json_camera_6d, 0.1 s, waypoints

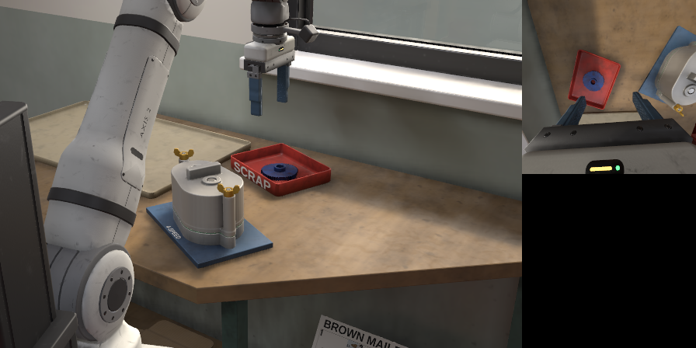R 17 -138 1303, 0 91 40, -53 35 -78, 86. Camera 573, 0 -92 -40
{"arm": {"position": [0.017, -0.138, 1.303], "rotation": [0.850, 0.211, -0.482, -0.526, 0.345, -0.777], "gripper": 0.086}}

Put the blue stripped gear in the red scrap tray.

{"arm": {"position": [0.010, -0.133, 1.283], "rotation": [0.849, 0.210, -0.484, -0.528, 0.341, -0.778], "gripper": 0.086}}
